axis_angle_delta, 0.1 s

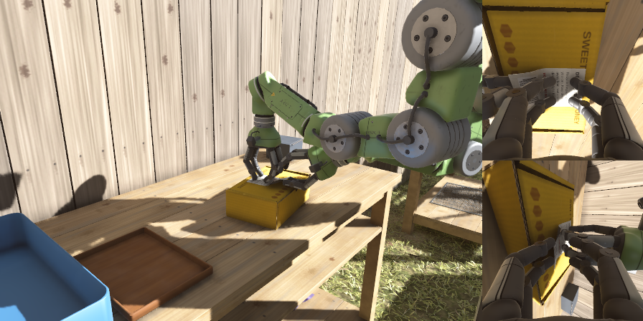R 444 3 115, 87 3 -48, 48 2 87, 20, tips 18 -18 147, 18 18 146, -18 18 146, -18 -22 148. L 520 4 96, 0 0 -100, 100 3 0, 21, tips 18 18 146, 18 -18 147, -18 -18 147, -18 18 147. Base. Camera 30 887 480, 51 -80 -32, -84 -54 0

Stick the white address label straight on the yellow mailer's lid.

right position: -0.5 0.0 0.0; rotation: 0.29 0.40 -0.87 0.2; gripper: 2.1; thumb: 0.0 0.0 0.0; index: 0.0 0.1 0.0; middle: 0.0 0.1 0.0; ring: 0.0 -0.1 -0.1
left position: -0.1 0.0 -0.9; rotation: 0.82 -0.45 0.36 0.2; gripper: 2.2; thumb: 0.0 0.0 0.1; index: 0.0 -0.2 0.1; middle: 0.0 -0.2 0.1; ring: 0.0 0.0 0.0
base: 0.0 0.0 0.0
